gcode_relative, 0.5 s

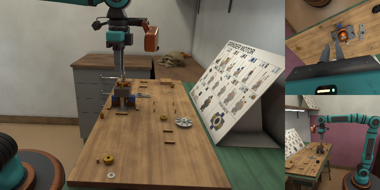R 570 134 190, 0 0 -100, -6 100 0, 19. Camera 807 -484 357, -22 90 -38, 97 25 2

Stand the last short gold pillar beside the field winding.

G91 G1 X-26.2 Y-35.8 Z-29.3 A0.2 B0.1 C-38.3 S26.8
